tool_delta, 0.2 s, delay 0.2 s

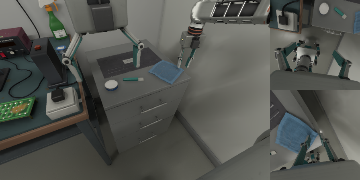R 285 416 593, 0 100 0, 100 0 7, 39. L -69 208 260, 0 100 0, 92 0 38, 144. Camera 1225, 0 73 68, 100 0 0

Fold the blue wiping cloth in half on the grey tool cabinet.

R496495476500500506499 L500500500
